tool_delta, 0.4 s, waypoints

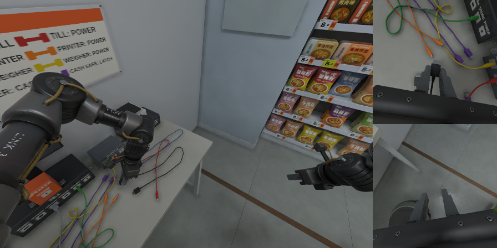R 427 532 280, -7 91 41, 99 0 17, 30. L -273 598 299, -43 87 -24, -50 0 86, 19. Base. Head 0 42. Camera 680, 0 67 74, 100 0 0

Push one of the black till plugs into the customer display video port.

R500500500 L560489504485500529481 B500500500
